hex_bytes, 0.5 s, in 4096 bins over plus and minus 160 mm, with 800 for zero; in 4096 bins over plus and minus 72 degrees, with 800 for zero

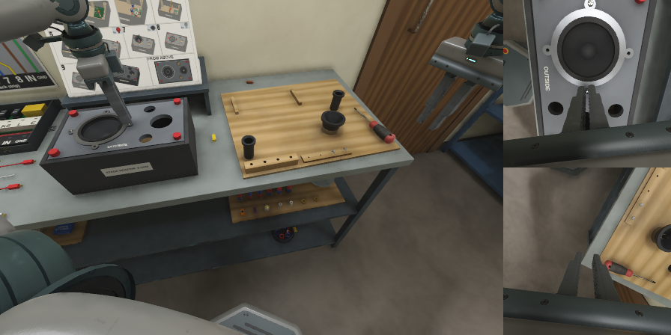R 431 343 436, 0 100 0, -52 0 85, 20. L -333 366 480, 0 100 0, -39 0 92, 7. Base. Camera 1322, 0 77 64, 100 0 0

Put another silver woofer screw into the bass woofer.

800800800800800800D757FE7FD841800800800FFF800800800
